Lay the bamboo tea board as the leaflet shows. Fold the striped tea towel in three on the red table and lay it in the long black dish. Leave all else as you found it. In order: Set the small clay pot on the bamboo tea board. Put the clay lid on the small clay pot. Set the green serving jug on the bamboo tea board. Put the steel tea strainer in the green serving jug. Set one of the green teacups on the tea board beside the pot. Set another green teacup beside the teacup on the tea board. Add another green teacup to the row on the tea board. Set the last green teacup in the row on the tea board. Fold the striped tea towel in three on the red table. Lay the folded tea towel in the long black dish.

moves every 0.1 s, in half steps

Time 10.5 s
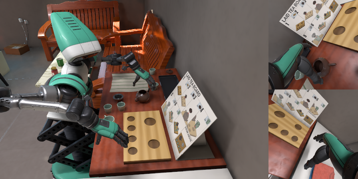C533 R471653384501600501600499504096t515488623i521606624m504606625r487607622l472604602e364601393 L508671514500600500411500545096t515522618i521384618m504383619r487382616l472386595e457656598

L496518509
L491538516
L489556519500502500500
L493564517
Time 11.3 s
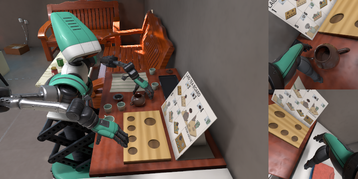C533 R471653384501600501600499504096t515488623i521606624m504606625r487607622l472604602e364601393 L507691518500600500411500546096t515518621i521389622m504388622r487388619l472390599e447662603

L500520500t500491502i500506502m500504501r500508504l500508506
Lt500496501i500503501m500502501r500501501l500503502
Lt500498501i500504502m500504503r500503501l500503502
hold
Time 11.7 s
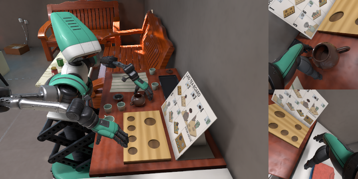C533 R471653384501600501600499504096t515488623i521606624m504606625r487607622l472604602e364601393 L507693518500600500411500546096t515512623i521394624m504392624r487393621l472396602e447663603

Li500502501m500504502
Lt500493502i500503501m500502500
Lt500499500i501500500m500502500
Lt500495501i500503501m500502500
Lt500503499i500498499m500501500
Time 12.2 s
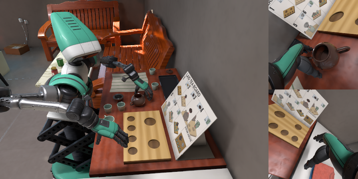C533 R471653384501600501600499504096t515488623i521606624m504606625r487607622l472604602e364601393 L507693518500600500411500546096t515508624i521398625m504395625r488394621l472397603e447663603

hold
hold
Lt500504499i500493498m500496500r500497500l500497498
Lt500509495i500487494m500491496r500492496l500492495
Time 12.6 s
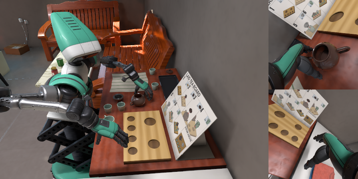C533 R471653384501600501600499504096t515488623i521606624m504606625r487607622l472604602e364601393 L507693518500600500411500546096t515512623i521397625m504393625r487392621l472395602e447663603

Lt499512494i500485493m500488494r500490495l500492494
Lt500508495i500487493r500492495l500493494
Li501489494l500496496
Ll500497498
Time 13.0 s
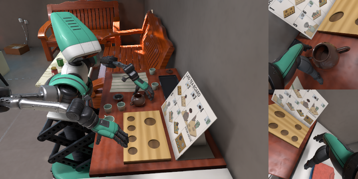C533 R471653384501600501600499504096t515488623i521606624m504606625r487607622l472604602e364601393 L507693518500600500411500546096t515522619i521385620m504383619r487383616l472387595e447663603

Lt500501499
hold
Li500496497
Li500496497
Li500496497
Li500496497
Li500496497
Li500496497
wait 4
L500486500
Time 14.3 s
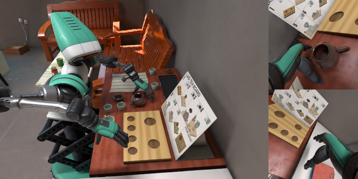C533 R471653384501600501600499504096t515488623i521606624m504606625r487607622l472604602e364601393 L507693518500600500411500545096t515523617i521384620m504383619r487383616l472386595e447663603

L498464499
L497440497
L496422494
L486420481500502500500e535472485
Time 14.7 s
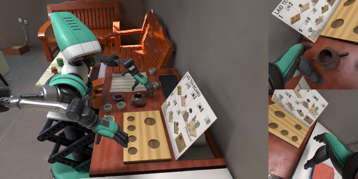C533 R471653384501600501600499504096t515488623i521606624m504606625r487607622l472604602e364601393 L506680517500600500411500546096t515523617i521384620m504383619r487383616l472386595e450660602

L473430462500504500500
L466448453
L468466458500504500500
L478482471
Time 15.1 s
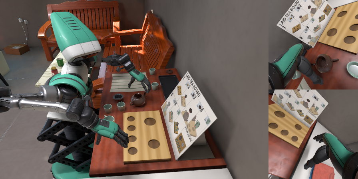C533 R471653383501600501600499504096t515488623i521606624m504606625r487607622l472604602e364601393 L500670509501600500412501548096t515523617i521384620m504383619r487383616l472386595e458657597

hold
hold
hold
hold
hold
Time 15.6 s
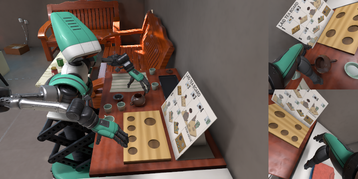C533 R471653384501600501600499504096t515488623i521606624m504606625r487607622l472604602e364601393 L499670508501600500412501548096t515523617i521384620m504383619r487383616l472386595e459657595

L498520499
L498544499501498503500
L497562501
L499566502
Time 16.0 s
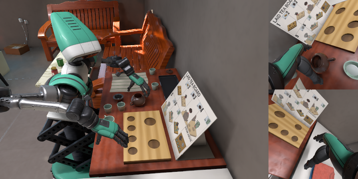C533 R471653384501600501600499504096t515488623i521606624m504606625r487607622l472604602e364601393 L499679508499600500412499547096t515523617i521384620m504383619r487383616l472386595e456660596

L498568499
L498564499t500497502i500507503m500503502r500503502l500503502
L500554500t500491505i500512505m500509505r500508505l500508506
L500540500i500509504m500504502r500511506l500510507
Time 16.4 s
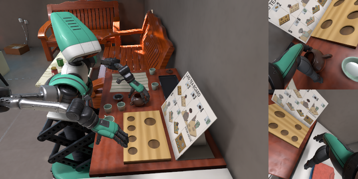C533 R471653384501600501600499504096t515488623i521606624m504606625r487607622l472604602e364601393 L499692508499600500412499547096t515518620i521395624m504388622r487388619l472391599e452665597

L500520500t500493502i500507503m500502501r500511504l500509506
Lt500489502i500508502m500502499
Lt500482503i500513503m500505501
Lt500484502
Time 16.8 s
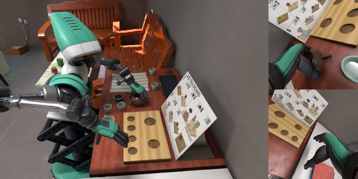C533 R471653384501600501600499504096t515488623i521606624m504606625r487607622l472604602e364601393 L499693508499600500412499547096t515508623i521401626m504392623r487397622l472398603e451666598

Lt500486503i500511502m500504502r500502500l500502501
Li499512502m500503501r500503500
L500496500
L501476498t501484503i499513501m500504502r500503500l500502501e511486500
L503454497500504500500t501483504m500504502r500503500l500503502
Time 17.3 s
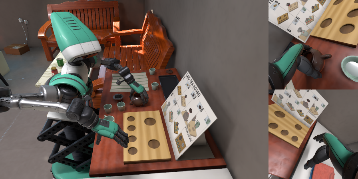C533 R471653384501600501600499504096t515488623i521606624m504606625r487607622l472604602e364601393 L499692508499600500412499547093t515507624i521402626m504396624r488400622l472400604e452665598

L507450494500518500500
L510462491500530500500t501478504i499519500m500507501r500507500l500506503
L515476491500538500500
L516488489498540499500t501480503m500505500r500505500
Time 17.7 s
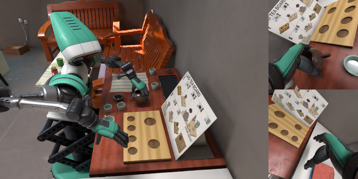C533 R471653384501600501600499504096t515488623i521606624m504606625r487607622l472604602e364601393 L501684506499600501422499563090t515506625i521402624m504401626r487405621l472406607e454661597

L516494489498540499500
L516494489500540500500
L516494489500540500500
L516494489500540500500
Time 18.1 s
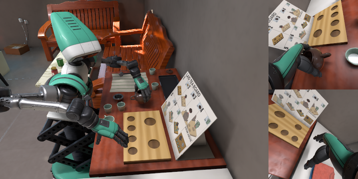C533 R471653384501600501600499504096t515488623i521606624m504606625r487607622l472604602e364601393 L504683504499600501443499582089t515505625i521402624m504401626r487406621l472407608e456660596

L516494489498540499500
L516492489498540499500
L516494489500540500500
L516494489500540500500
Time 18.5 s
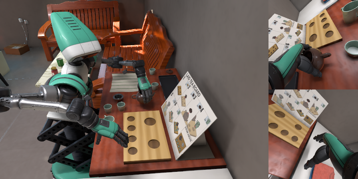C533 R471653384501600501600499504096t515488623i521606624m504606625r487607622l472604602e364601393 L507682502500600500469499595089t515505625i521402624m504401626r487406621l472407608e460660592

L514494489500540500500
L514494489500538500500t500481503r501503500
L516494489500538500500
L516492489500540500500
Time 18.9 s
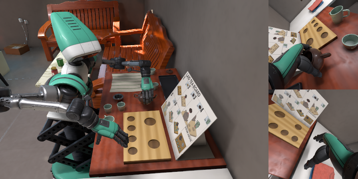C533 R471653384501600501600499504096t515488623i521606624m504606625r487607622l472604602e364601393 L510681499499600500497500600090t515506625i521402624m504401626r488406621l472407608e465659585

L516494489501540498500
L516494489501540498500
L514494489500540500500
L514492489500540500500t500481503i499521501
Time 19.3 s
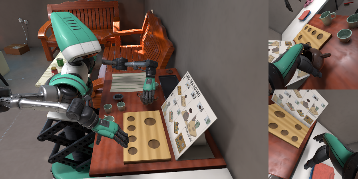C533 R471653384501600501600499504096t515488623i521606624m504606625r487607622l472604602e364601393 L514680497500600501526499596090t515507625i521402624m504401626r488406621l472407608e470657577

L516494489500540500500
L516494489500540500500
L514494489500540500500
L514492489501540498500e521468452
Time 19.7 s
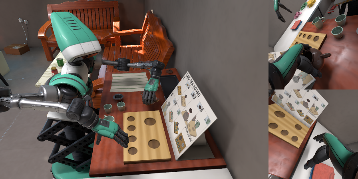C533 R471653384501600501600499504096t515488623i521606624m504606625r487607622l472604602e364601393 L517679495500600500553500585089t515506625i521402624m504401626r488406621l472407608e475653567

L514494489501540498500e522456455
L516494489500538500500e519448456
L515494491500536500500e518452453
L513492490500534500500e512462448
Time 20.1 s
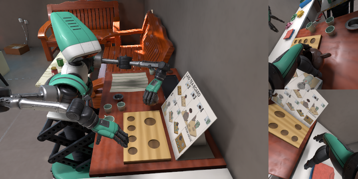C533 R471653384501600501600499504096t515488623i521606624m504606625r487607622l472604602e364601393 L520678492500600500574500567089t515506625i521403624m504401626r488406621l472407608e479644557

L509494493500528500500e508472456
L507496494501520498500e505478467
Le503488484
hold
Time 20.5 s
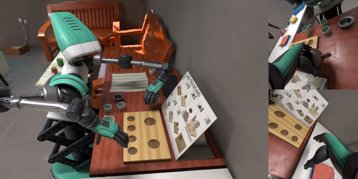C533 R471653384501600501600499504096t515488623i521606624m504606625r487607622l472604602e364601393 L522678491500600500584499555089t515506625i521403624m504401626r488406621l472407608e480639550

L500496500500500500500
L498498499
hold
hold
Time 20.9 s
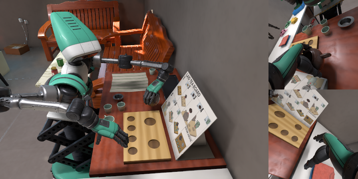C533 R471653384501600501600499504096t515488623i521606624m504606625r487607622l472604602e364600393 L522678491500600500584499555089t515506625i521403624m504401626r488406621l472407608e479639550

hold
B500500495
B500501482
B500502464
B500502448
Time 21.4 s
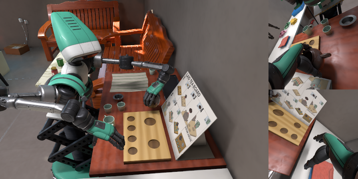C533 R465653380500600501600500499096t515488623i521606624m504606625r487607622l472604602e358600395 L521678485500600500586500551089t515506625i521403624m504401626r488406621l472407608e482639546

B500503438
B500503437
B500503443
B500502455
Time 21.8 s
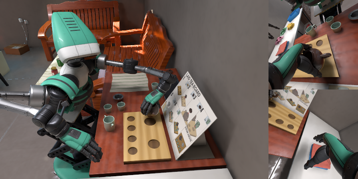C533 R445653369501600501598499482096t515488623i521606624m504606625r487607622l472604602e342600402 L518678463501600500594499535089t515506625i521403624m504401626r488406621l472407608e490639530

Lt500482503r500504501 B500502473
hold
hold
Lm501504500r501502500
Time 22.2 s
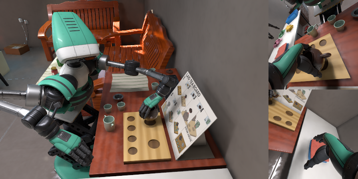C533 R439653368501600501597499477096t515488623i521606624m504606625r487607622l472604602e338601405 L516678458501600500595499531090t515507625i521403624m504402626r487407622l472407608e491639526

L500498500
hold
hold
L501514503496498498500
L500530504494496498500
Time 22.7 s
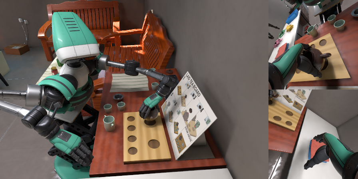C533 R439653367501600501597499477096t515488623i521606624m504606625r487607622l472604602e338600405 L516679458501600499595499531090t515507625i521403624m505402626r488406622l472407608e491640527

L501536507494496498500
L502532505495498496500
L501526503
L499520502498500499500
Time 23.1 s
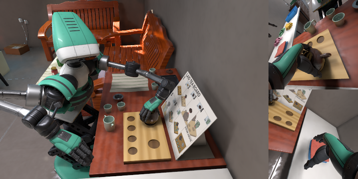C533 R439653368501600501597499477096t515488623i521606624m504606625r487607622l472604602e338600405 L517686459503600496594498533090t515507625i521403624m505402626r488406622l472407608e492644531

L497516501
L499516502
L500508500
L500502500
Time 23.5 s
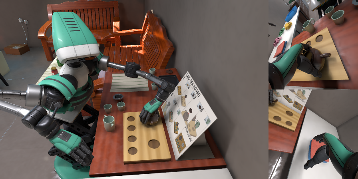C533 R439653368501600501597499477096t515488623i521606624m504606625r487607622l472604602e338600405 L517689459503600496594498533090t515507625i521403624m505402626r488406622l472407608e491646531

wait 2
L500502500t500491502i499510501m500502500r500501500
Lt500499500i500500501m500500501r500500501
Lt500501500i500499500m500499500r500499500l500499500
Lt500501500i500499500m500498500r500498500l500498499
Lt500501500i500499500m500498500r500497500l500497499
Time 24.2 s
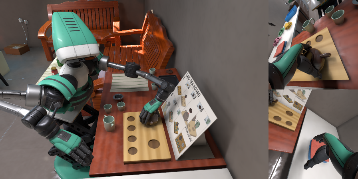C533 R439653368501600501597499477096t515488623i521606624m504606625r487607622l472604602e338600405 L517689459503600496594498533095t515510624i522400624m505400626r488405622l472407608e491646531

Lt500501500i500499500m500497500r500497500l500496498
Lt500501500i500498501m500497500r500497500l499496498
hold
hold
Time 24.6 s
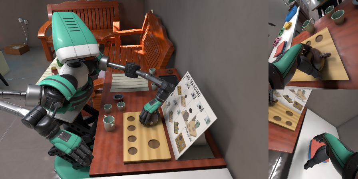C533 R439653368501600501597499477096t515488623i521606624m504606625r487607622l472604602e338600405 L516689459503600496594498533096t515512623i522395624m505397626r488401622l472406608e491646531

Lt500499500i499496498m499499499r500494500l500491495
Lt500493502i499501500m499500500r500497500l500493497
Lt500485503i499505501m500503500r500496500l500492496
L500486500t500489503i500505502m500502500r500498499l499494497
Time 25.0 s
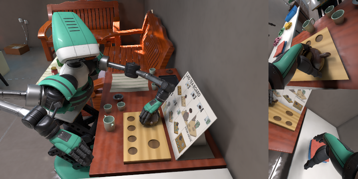C533 R439653368501600501597499477096t515488623i521606624m504606625r487607622l472604602e338600405 L517689459503600496594498533094t515505625i521395624m504398626r488397622l472400604e491646531

L500462500t500500499i500499499m500497498r500494498l500494497
L501436503498498499500t500513495i500494497m500490496r500491496l500494496
L502420510500494500500t500515494i500492496m500489496r500491496e508460512
L508428527500486500500t500495500i500503502m500508501r500509502l500505503e511462535
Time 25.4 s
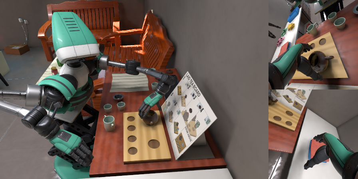C533 R439653368501600501597499477096t515488623i521606624m504606625r487607622l472604602e338600405 L517676460503600496593498536096t515516621i521389621m504389622r487388618l473396602e492641532

L516454548500474500500t500491503i500509504m500510503r500510503l499510505e512480564
L523480567500464500500t500491503i500512504l499510505
L526492575502462501500t500497501i500510501m500507501r500507501l500509504
L526496575501462503500t500498500i500510500m500511500r500511500l500508502
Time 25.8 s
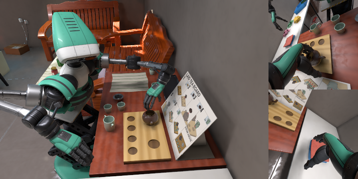C533 R439653368501600501597499477096t515488623i521606624m504606625r487607622l472604602e338601405 L522672473504600497582498557087t515505624i521403625m504402625r488401622l472408608e494640547

L525498574499460502500i500511500m500512500r500512500l501510501
L525496572500460500500t500495500i500512500m500512500r500511500l500512500
L525498574502460501500t500490500i500512500m500512500r500512500l500512500e482500577
L525498574501460503500t500487500i500512500m500512500r500512500l500506500e479498574
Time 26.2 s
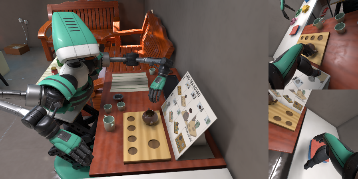C533 R439653368501600501597499477096t515488623i521606624m504606625r487607622l472604602e338600405 L527671489504600499562498578064t515497624i521418625m504418625r488417622l472423609e491641564

L525498574499462502500t500488500i500511500m500512500r500512500l500504500e475498572
L525498572500462500500t500488500i500505500m500505500r500505500
L527496573500460500500t500488500i500504500m500504500r500505500
L525496572500460500500t500497500i500503500
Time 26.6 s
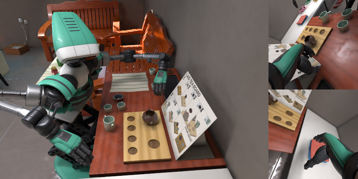C533 R439653368501600501597499477096t515488623i521606624m504606625r487607622l472604602e338600405 L533671504504600500538499593041t515483624i521426625m504427625r488426622l472425609e486641578

L525496574499462502500t500490499i500508499m500505499r500502500
L525498574499462502500t500497500i500501500m500501500
L526500575500460500500t500494500i500502500m500501500
L525500574502460501500t500501500i500497500m500498500
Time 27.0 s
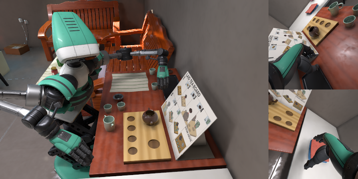C533 R439653368501600501597499477096t515488623i521606624m504606625r487607622l472604602e338600405 L538671519504600501510499599033t515477624i521430625m504429625r488427622l472425609e479641590

L525500572502462501500t500501500i500498500e466488542
L525500572500462500500m500499500e465486540
L525500574500460500500
L525502574500460500500
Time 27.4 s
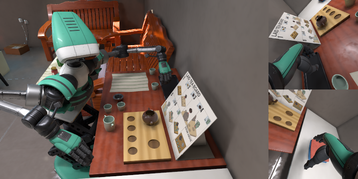C533 R439653368501600501597499477096t515488623i521606624m504606625r487607622l472604602e338600405 L543671534502600501482499598036t515479624i521428625m504428625r488427622l472425609e472639598

L525504574500462500500
L525504572500462500500
L525504572500460500500
L527506573500460500500
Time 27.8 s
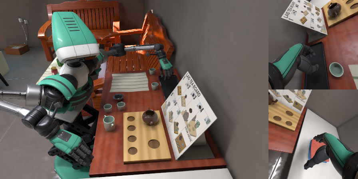C533 R439653368501600501597499477096t515488623i521606624m504606625r487607622l472604602e338600405 L549672549502600502455499589036t515479624i521428625m504428625r488427622l472425609e465638603

L526506575500460500500
L525508574500460500500
L525508574500462500500
L525508574500462500500
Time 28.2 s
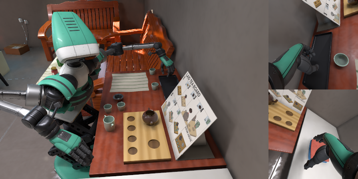C533 R439653368501600501597499477096t515488623i521606624m504606625r487607622l472604602e338600405 L554673565501600502432499574036t515479624i521428625m504428625r488427622l472425609e461637607

L525510572500460500500
L525510572500460500500
L525510572500462500500
L525510574500460500500
